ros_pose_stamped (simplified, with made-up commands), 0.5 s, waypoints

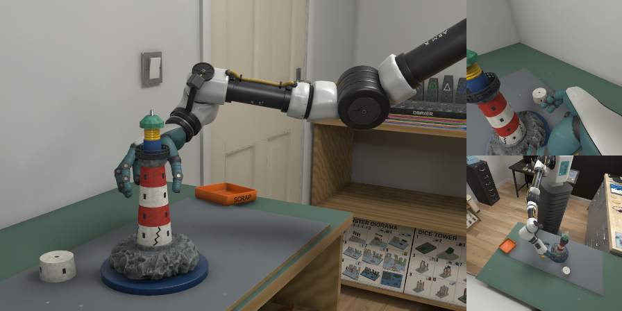R 613 -383 981, 8 70 -71, 99 -12 -1, 69, tips 15 5 124, 24 89 126, 6 89 125, -10 40 66, -22 39 60. Base. Camera 764 618 1268, -28 -93 -22, -96 29 1
pose: {position: {x: 0.6131, y: -0.3833, z: 0.9806}, orientation: {x: -0.694, y: -0.611, z: -0.284, w: 0.254}}
gripper: {position: 0.0692}
thumb: {thumb_x: 0.0149, thumb_y: 0.0048, thumb_z: 0.1245}
index: {index_x: 0.0241, index_y: 0.0890, index_z: 0.1257}
middle: {middle_x: 0.0059, middle_y: 0.0889, middle_z: 0.1253}
ring: {ring_x: -0.0099, ring_y: 0.0403, ring_z: 0.0662}
little: {little_x: -0.0216, little_y: 0.0385, little_z: 0.0599}
base: {forward: 0.0000, left: 0.0000, turn_left: 0.000}

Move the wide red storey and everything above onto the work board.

pose: {position: {x: 0.6238, y: -0.3232, z: 0.9711}, orientation: {x: -0.694, y: -0.611, z: -0.284, w: 0.254}}
gripper: {position: 0.0551}
thumb: {thumb_x: 0.0150, thumb_y: 0.0119, thumb_z: 0.1245}
index: {index_x: 0.0239, index_y: 0.0849, index_z: 0.1257}
middle: {middle_x: 0.0058, middle_y: 0.0837, middle_z: 0.1253}
ring: {ring_x: -0.0099, ring_y: 0.0404, ring_z: 0.0652}
little: {little_x: -0.0206, little_y: 0.0395, little_z: 0.0599}
